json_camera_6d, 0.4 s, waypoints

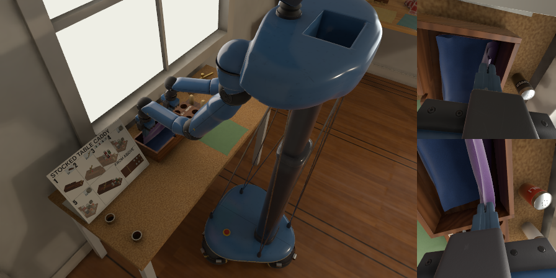R -225 -154 1728, -14 60 79, -82 -51 25, 2. L -338 -31 1611, -14 60 79, -82 -52 25, 2. Base. Camera 2050, 1 -67 -74
{"right": {"position": [-0.225, -0.154, 1.728], "rotation": [-0.551, 0.611, -0.568, -0.822, -0.513, 0.245], "gripper": 0.002}, "left": {"position": [-0.338, -0.031, 1.611], "rotation": [-0.553, 0.610, -0.568, -0.821, -0.515, 0.246], "gripper": 0.002}, "base": [0.000, 0.000, 0.000]}

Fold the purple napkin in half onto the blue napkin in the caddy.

{"right": {"position": [-0.222, -0.150, 1.729], "rotation": [-0.547, 0.610, -0.573, -0.826, -0.506, 0.249], "gripper": 0.000}, "left": {"position": [-0.335, -0.026, 1.612], "rotation": [-0.552, 0.610, -0.568, -0.823, -0.509, 0.254], "gripper": 0.000}, "base": [0.000, 0.000, 0.000]}
